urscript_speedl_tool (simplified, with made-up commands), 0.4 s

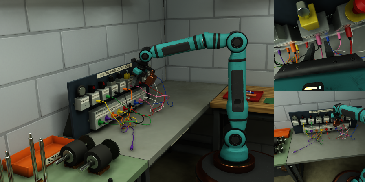R -36 461 2007, -37 90 24, 54 0 84, 32. Camera 668, -1 25 97, 100 5 0

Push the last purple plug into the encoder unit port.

speedl(in_tool([-0.123, -0.086, -0.062, -0.57, -0.01, 1.18]), a=5)
rq_move(182)
